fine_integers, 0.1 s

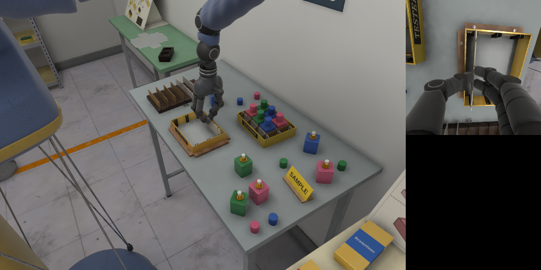R 653 -90 65, -8 2 -100, -96 27 9, 0, tips 0 -10 176, 15 9 178, -15 9 178. Base. Camera 39 -762 748, 50 58 -65, 71 -70 -8
65262,-9041,6490,18638,-24618,-1050,0,0,-1005,17570,1517,895,17753,-1517,907,17761,0,0,0

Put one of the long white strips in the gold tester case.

65269,-9087,6237,18647,-24628,-1051,0,0,684,16722,1517,-388,17179,-1517,-387,17179,0,4,5
